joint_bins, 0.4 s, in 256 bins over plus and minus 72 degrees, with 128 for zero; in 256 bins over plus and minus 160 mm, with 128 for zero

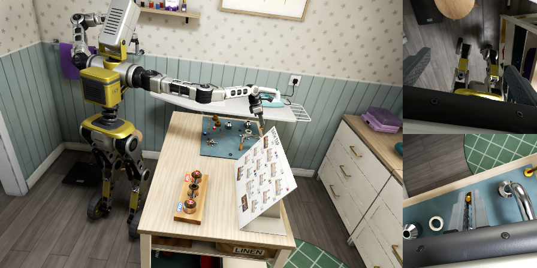R joints 96 92 -95 53 -109 68 42, 293 -817 166, 11 -48 -87, -98 -22 0, 7. L joints 133 37 -102 101 126 -98 63, 378 143 358, 0 0 -100, 0 -100 0, 110. Torso joints 444. Base. Camera -1055 -896 852, 81 26 -53, 37 -92 11

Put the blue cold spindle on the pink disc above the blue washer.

150 160 135 157 120 143 99 0 127 128 128 129 127 128 128 255 130 128 128 128
